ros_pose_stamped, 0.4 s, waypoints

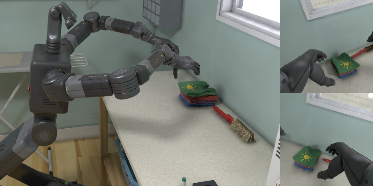R 641 -112 1080, 29 42 -86, 95 -1 31, 81, tips 15 -1 125, 21 95 126, 4 95 125, -12 95 122, -28 96 107. L 639 136 1079, 29 -42 -86, -95 -1 -31, 81, tips 15 1 125, 21 -96 126, 4 -95 125, -13 -95 122, -28 -96 107. Base. Camera 65 -1542 1638, 22 89 -40, 97 -23 3
right_pose: {position: {x: 0.6406, y: -0.1121, z: 1.0801}, orientation: {x: -0.660, y: -0.704, z: -0.261, w: 0.041}}
right_gripper: {position: 0.0807}
right_thumb: {thumb_x: 0.0153, thumb_y: -0.0006, thumb_z: 0.1246}
right_index: {index_x: 0.0209, index_y: 0.0953, index_z: 0.1259}
right_middle: {middle_x: 0.0036, middle_y: 0.0949, middle_z: 0.1253}
right_ring: {ring_x: -0.0124, ring_y: 0.0949, ring_z: 0.1220}
right_little: {little_x: -0.0280, little_y: 0.0955, little_z: 0.1068}
left_pose: {position: {x: 0.6393, y: 0.1360, z: 1.0795}, orientation: {x: 0.660, y: -0.704, z: 0.260, w: 0.040}}
left_gripper: {position: 0.0809}
left_thumb: {thumb_x: 0.0148, thumb_y: 0.0008, thumb_z: 0.1246}
left_index: {index_x: 0.0212, index_y: -0.0957, index_z: 0.1258}
left_middle: {middle_x: 0.0039, middle_y: -0.0947, middle_z: 0.1253}
left_ring: {ring_x: -0.0127, ring_y: -0.0948, ring_z: 0.1218}
left_little: {little_x: -0.0280, little_y: -0.0959, little_z: 0.1066}
base: {forward: 0.0000, left: 0.0000, turn_left: 0.000}

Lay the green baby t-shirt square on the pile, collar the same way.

right_pose: {position: {x: 0.5908, y: -0.1289, z: 1.0847}, orientation: {x: -0.653, y: -0.706, z: -0.272, w: 0.032}}
right_gripper: {position: 0.0960}
right_thumb: {thumb_x: 0.0153, thumb_y: -0.0108, thumb_z: 0.1235}
right_index: {index_x: 0.0209, index_y: 0.1043, index_z: 0.1245}
right_middle: {middle_x: 0.0036, middle_y: 0.1040, middle_z: 0.1252}
right_ring: {ring_x: -0.0124, ring_y: 0.1053, ring_z: 0.1219}
right_little: {little_x: -0.0280, little_y: 0.1035, little_z: 0.1028}
left_pose: {position: {x: 0.5893, y: 0.1538, z: 1.0854}, orientation: {x: 0.654, y: -0.706, z: 0.270, w: 0.031}}
left_gripper: {position: 0.0960}
left_thumb: {thumb_x: 0.0148, thumb_y: 0.0109, thumb_z: 0.1235}
left_index: {index_x: 0.0212, index_y: -0.1038, index_z: 0.1247}
left_middle: {middle_x: 0.0039, middle_y: -0.1040, middle_z: 0.1252}
left_ring: {ring_x: -0.0126, ring_y: -0.1046, ring_z: 0.1216}
left_little: {little_x: -0.0279, little_y: -0.1025, little_z: 0.1031}
base: {forward: 0.0000, left: -0.0001, turn_left: 0.000}
